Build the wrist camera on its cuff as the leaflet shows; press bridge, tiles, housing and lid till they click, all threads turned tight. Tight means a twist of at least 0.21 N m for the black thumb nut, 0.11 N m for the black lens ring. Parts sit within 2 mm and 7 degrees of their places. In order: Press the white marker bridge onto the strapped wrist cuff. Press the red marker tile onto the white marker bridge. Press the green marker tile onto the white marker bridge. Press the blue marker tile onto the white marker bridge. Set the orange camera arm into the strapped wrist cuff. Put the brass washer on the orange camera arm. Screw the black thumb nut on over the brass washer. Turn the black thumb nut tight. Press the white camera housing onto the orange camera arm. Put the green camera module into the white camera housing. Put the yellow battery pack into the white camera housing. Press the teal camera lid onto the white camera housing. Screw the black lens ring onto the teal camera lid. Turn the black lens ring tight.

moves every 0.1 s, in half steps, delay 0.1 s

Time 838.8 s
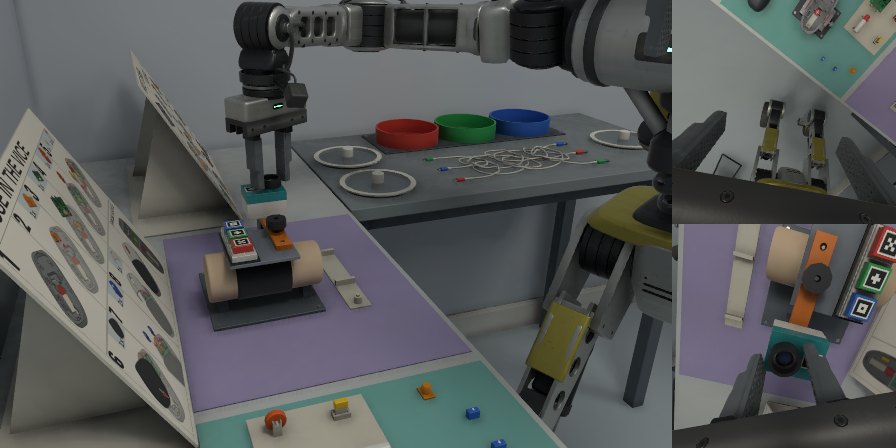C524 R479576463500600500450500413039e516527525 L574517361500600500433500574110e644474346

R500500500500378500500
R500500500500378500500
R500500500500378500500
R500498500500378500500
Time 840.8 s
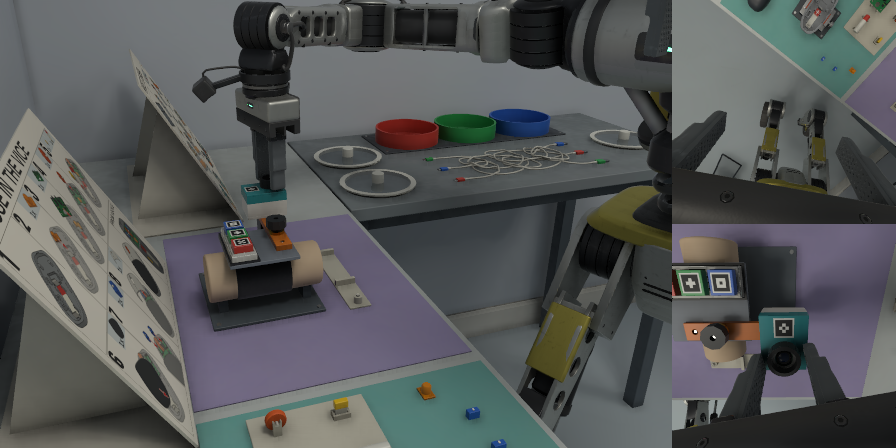C524 R478575463500600500440500580039e516527524 L574517361500600500433500574110e644474346

R500500500
hold
hold
R500500500500500500488
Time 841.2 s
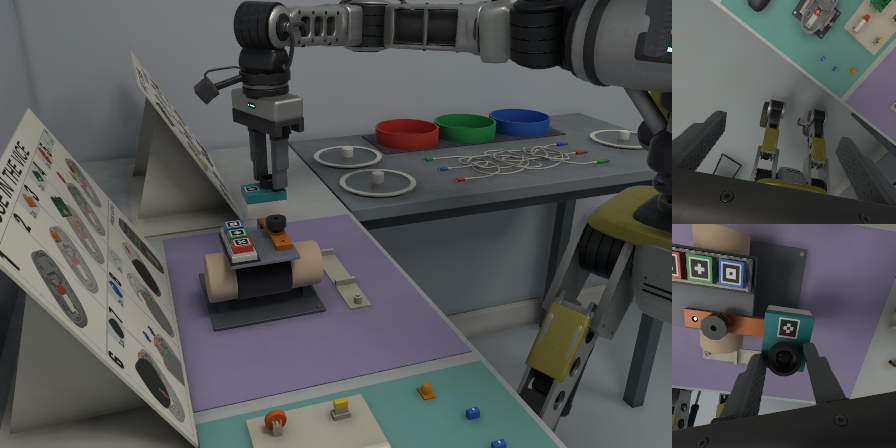C524 R478575463500600500436500577039e516527525 L574517361500600500433500574110e644474346

hold
hold
hold
R500500500500528500495
R500500500500574500500
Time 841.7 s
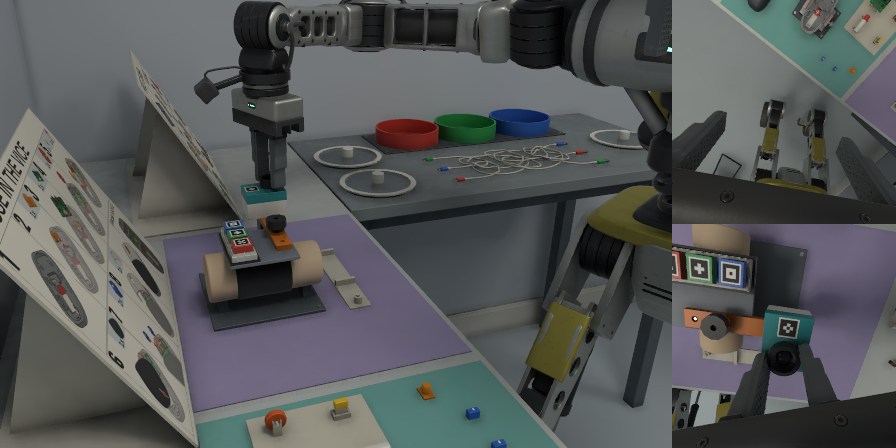C524 R478575463500600500436500577030e516527525 L574517361500600500433500574110e644474346

R500500500500608500500
R500500500500620500500
R500502500500622500500
R500502500500622500500
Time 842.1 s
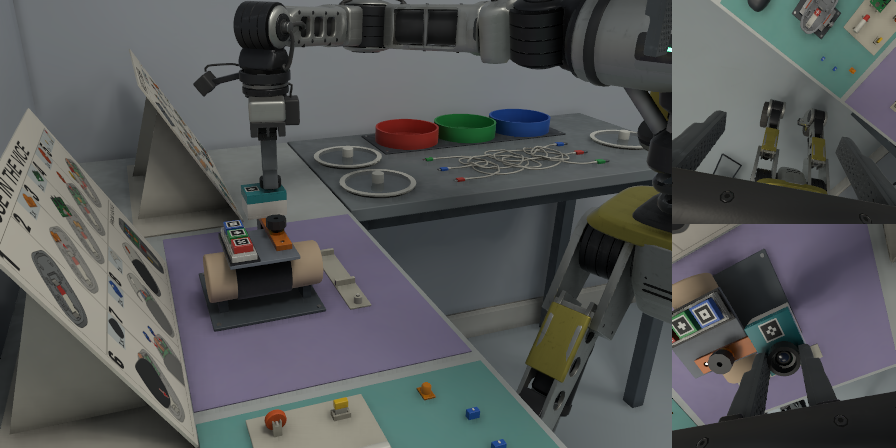C524 R478575463500600500499500600030e516527524 L574517361500600500433500574110e644474346

R500502500500622500500e497496501
R500502500500622500500
R500502500500622500500
R500502500500622500500
